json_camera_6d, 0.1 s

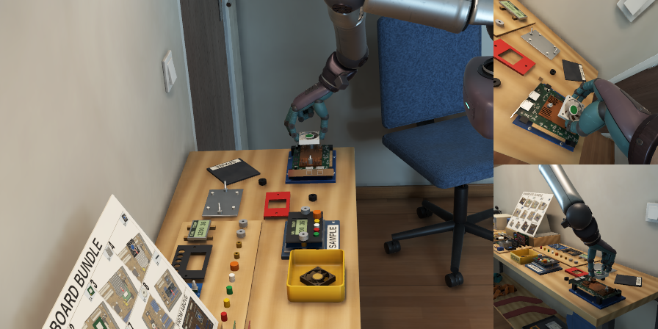R 155 -74 2026, 8 89 44, -99 3 11, 45, tips 14 16 124, 23 76 125, 6 76 125, -10 42 56, -22 42 51. Base. Camera 1756, -8 -89 -44
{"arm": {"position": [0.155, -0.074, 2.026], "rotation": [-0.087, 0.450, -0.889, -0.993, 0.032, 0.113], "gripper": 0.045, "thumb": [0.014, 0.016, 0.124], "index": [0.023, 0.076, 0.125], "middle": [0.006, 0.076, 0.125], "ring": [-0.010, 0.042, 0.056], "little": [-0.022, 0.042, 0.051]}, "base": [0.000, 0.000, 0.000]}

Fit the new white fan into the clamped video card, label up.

{"arm": {"position": [0.161, -0.060, 2.034], "rotation": [-0.101, 0.450, -0.887, -0.992, 0.025, 0.126], "gripper": 0.030, "thumb": [0.015, 0.031, 0.122], "index": [0.023, 0.068, 0.124], "middle": [0.006, 0.069, 0.123], "ring": [-0.011, 0.042, 0.057], "little": [-0.022, 0.042, 0.051]}, "base": [0.000, 0.000, 0.000]}
